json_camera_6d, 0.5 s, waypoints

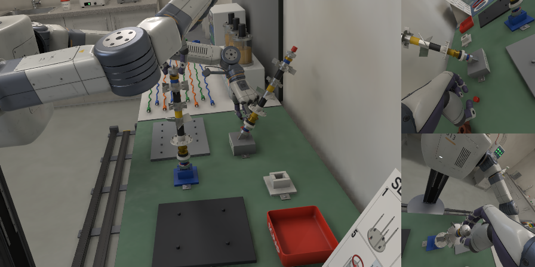R -68 -166 1020, 9 89 44, -88 -14 45, 26, tips 15 26 125, 24 67 126, 6 66 126, -10 40 66, -21 39 60. L 148 -47 1388, 9 90 43, -41 -37 83, 9, tips 17 -30 107, 18 -64 108, 7 -43 74, -10 -40 66, -21 -39 59. Camera 612, -9 -90 -43
{"right": {"position": [-0.068, -0.166, 1.020], "rotation": [-0.463, 0.427, -0.777, -0.882, -0.136, 0.451], "gripper": 0.026, "thumb": [0.015, 0.026, 0.125], "index": [0.024, 0.067, 0.126], "middle": [0.006, 0.066, 0.126], "ring": [-0.010, 0.040, 0.066], "little": [-0.021, 0.039, 0.060]}, "left": {"position": [0.148, -0.047, 1.388], "rotation": [-0.907, 0.250, -0.338, -0.412, -0.365, 0.835], "gripper": 0.009, "thumb": [0.017, -0.030, 0.107], "index": [0.018, -0.064, 0.108], "middle": [0.007, -0.043, 0.074], "ring": [-0.010, -0.040, 0.066], "little": [-0.021, -0.039, 0.059]}}

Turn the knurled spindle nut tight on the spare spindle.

{"right": {"position": [-0.068, -0.166, 1.019], "rotation": [-0.336, 0.440, -0.833, -0.937, -0.069, 0.342], "gripper": 0.008, "thumb": [0.015, 0.037, 0.122], "index": [0.023, 0.060, 0.124], "middle": [0.006, 0.060, 0.124], "ring": [-0.010, 0.040, 0.064], "little": [-0.021, 0.039, 0.059]}, "left": {"position": [0.147, -0.047, 1.387], "rotation": [-0.907, 0.251, -0.338, -0.412, -0.365, 0.835], "gripper": 0.009, "thumb": [0.017, -0.030, 0.107], "index": [0.018, -0.064, 0.107], "middle": [0.007, -0.043, 0.074], "ring": [-0.010, -0.040, 0.065], "little": [-0.021, -0.039, 0.060]}}
